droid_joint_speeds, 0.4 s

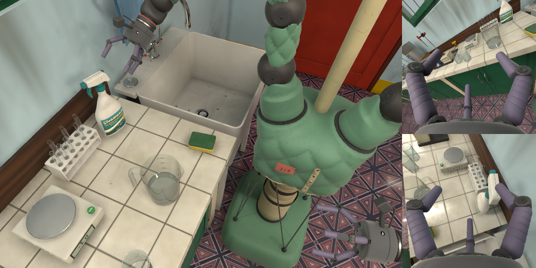R joints 87 -14 11 117 72 51 26, 233 -628 307, 76 -25 -59, 4 -90 44, 102. L joints 15 18 28 108 76 70 21, 466 35 245, 18 -98 -7, -98 -17 -5, 102. Torso joints 250. Camera 776 -122 865, -57 -24 -78, -40 92 1

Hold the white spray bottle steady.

[-0.21, -0.15, -0.05, 0.11, -0.22, -0.70, 0.21, 0.00, 0.00, 0.00, 0.00, 0.00, 0.00, 0.00, 0.00, 0.00, 0.000]
